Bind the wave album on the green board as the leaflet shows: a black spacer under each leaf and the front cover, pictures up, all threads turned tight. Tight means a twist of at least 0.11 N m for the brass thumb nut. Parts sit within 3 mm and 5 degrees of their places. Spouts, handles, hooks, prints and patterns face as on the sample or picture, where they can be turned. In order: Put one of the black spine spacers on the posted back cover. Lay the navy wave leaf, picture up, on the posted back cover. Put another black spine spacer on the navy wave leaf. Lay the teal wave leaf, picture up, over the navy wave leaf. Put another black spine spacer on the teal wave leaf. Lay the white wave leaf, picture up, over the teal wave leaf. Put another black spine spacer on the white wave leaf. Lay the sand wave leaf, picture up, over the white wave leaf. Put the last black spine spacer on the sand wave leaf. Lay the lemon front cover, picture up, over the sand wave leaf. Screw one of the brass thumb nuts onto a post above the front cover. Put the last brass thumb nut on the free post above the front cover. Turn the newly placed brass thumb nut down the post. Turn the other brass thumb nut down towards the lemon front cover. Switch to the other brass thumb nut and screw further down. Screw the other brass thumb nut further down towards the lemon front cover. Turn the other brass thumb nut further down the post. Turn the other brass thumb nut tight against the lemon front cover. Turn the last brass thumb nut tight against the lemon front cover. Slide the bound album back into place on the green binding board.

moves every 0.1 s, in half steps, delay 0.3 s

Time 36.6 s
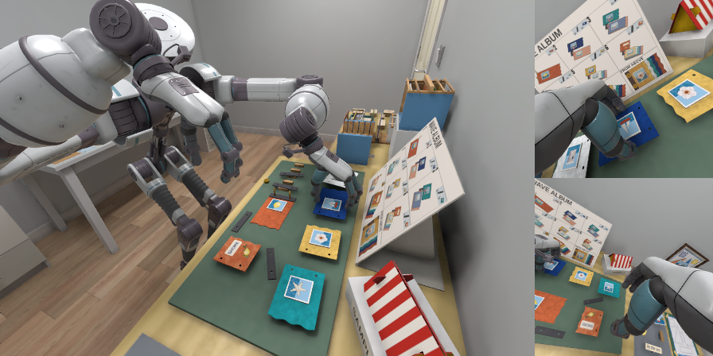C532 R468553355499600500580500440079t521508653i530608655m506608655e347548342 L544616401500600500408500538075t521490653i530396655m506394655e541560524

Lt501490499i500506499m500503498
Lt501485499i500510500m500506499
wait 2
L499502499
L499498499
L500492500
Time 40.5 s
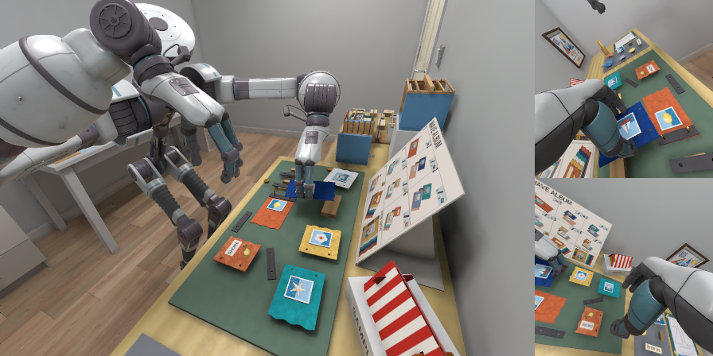C532 R468553355499600500580500440079t521508653i530608655m506608655e347549342 L522601402500600500530500595069t521487653i530400655m506396654e542561537

L467502502501562501500e490516445
L470502502501562501500e488512443
L469504503503562500500e487510439
L470506502503562500500e484510436
L467508502501562499500e483508435
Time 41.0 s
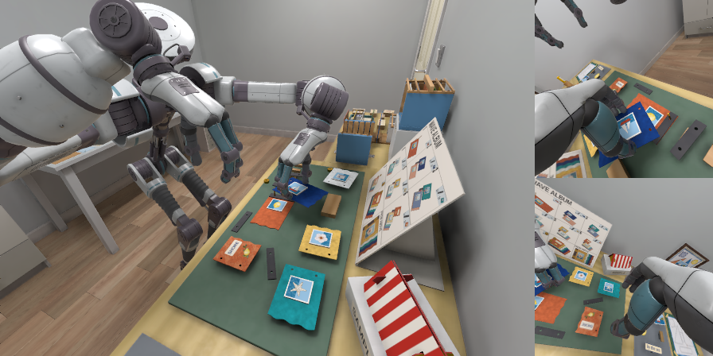C532 R468553355499600500580500440079t521508653i530608655m506608655e347548342 L514601402500600499575501566069t521487653i530400655m506396654e541565527

L469508500501562499500e481504436
L467510502503562500500e480502435
L470512502503558500500e480500441
L473512502503552500500
L477510500501546499500
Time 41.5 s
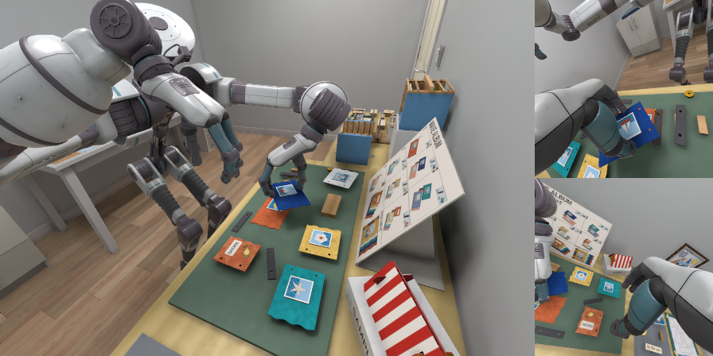C532 R468553355499600500580500440079t521508653i530608655m506608655e347548342 L507603403500600499598500518069t521487653i530400655m506396654e537568512

L479512502501540499500
L482512502501534499500
L484510501501530499500e487496470
L489508500500524500500e491488477
L492506500500518500500e496480484
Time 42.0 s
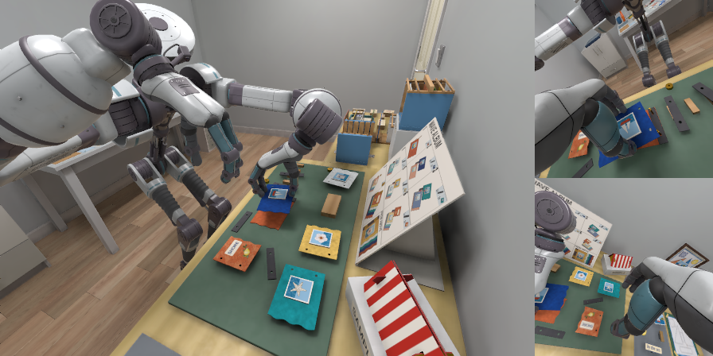C532 R468553355499600500580500440079t521508653i530608655m506608655e347548342 L501605403500600499597500476069t521487653i530400655m506396654e533569499

L493504501501512499500
L496502501501508499500e499478493
Le500484497
L500500500
hold
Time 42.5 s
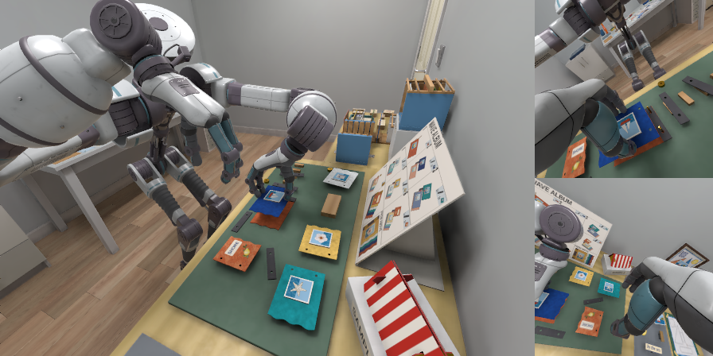C532 R468553355499600500580500440079t521508653i530608655m506608655e347549342 L498607403500600500591500459069t521487653i530400655m506396654e531566495

hold
hold
Le503474503
Le504452504
L500498500e503440503
Le500442500
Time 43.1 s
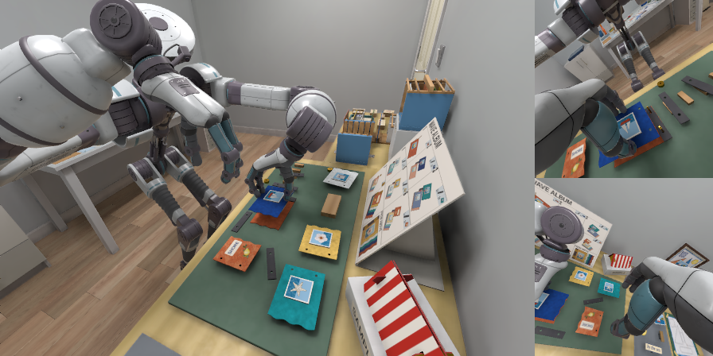C532 R468553355499600500580500440079t521508653i530608655m506608655e347548342 L498607403500600500591500459069t521487653i530400655m506396654e531564494

L499500499e499438501
Le499460499
L500500500
hold
hold
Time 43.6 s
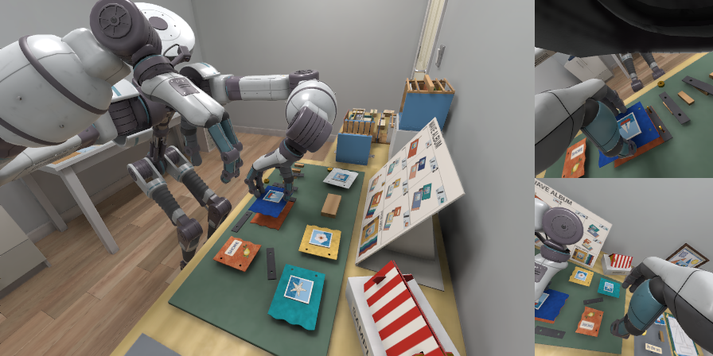C532 R468553355499600500580500440079t521508653i530608655m506608655e347548342 L498607403500600500591500459069t521487653i530400655m506396654e531551495

hold
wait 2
L504502507
L507504513
L510504516
L510504516e506496511
